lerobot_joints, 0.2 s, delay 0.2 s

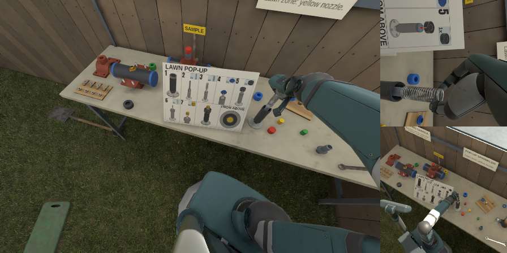R joints -15 -10 128 12 -48, 514 103 234, 45 -34 -82, 63 78 2, 12, tips 16 28 124, 16 64 125, 7 44 64. Torso joints 545. Base. Camera -4 207 658, 41 25 -88, 53 -85 0
{"j1.pos": -14.7, "j2.pos": -9.6, "j3.pos": 128.3, "j4.pos": 11.5, "j5.pos": -48.1, "grip.pos": 12, "thumb_x.pos": 15.5, "thumb_y.pos": 27.9, "thumb_z.pos": 124.0, "index_x.pos": 15.5, "index_y.pos": 64.4, "index_z.pos": 125.2, "middle_x.pos": 6.7, "middle_y.pos": 44.4, "middle_z.pos": 63.7, "t1.pos": 544.9, "forward.pos": 0.0, "left.pos": 0.0, "turn_left.pos": 0.0}

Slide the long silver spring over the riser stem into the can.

{"j1.pos": -14.6, "j2.pos": -7.6, "j3.pos": 131.0, "j4.pos": 6.9, "j5.pos": -48.1, "grip.pos": 0, "thumb_x.pos": 16.2, "thumb_y.pos": 37.1, "thumb_z.pos": 121.8, "index_x.pos": 17.1, "index_y.pos": 54.3, "index_z.pos": 122.4, "middle_x.pos": 6.7, "middle_y.pos": 44.4, "middle_z.pos": 63.6, "t1.pos": 544.9, "forward.pos": 0.0, "left.pos": 0.0, "turn_left.pos": 0.0}
